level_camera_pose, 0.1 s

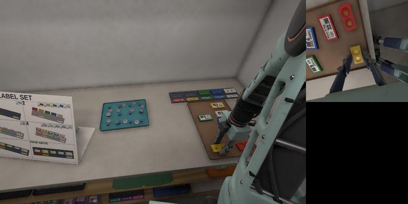R 308 601 328, 0 100 0, 13 0 -99, 43. Base. Camera 638, 0 70 71, 100 0 0
R577650332500600500513500401043 B500500500

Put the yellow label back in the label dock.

R577651332500600500513500401043
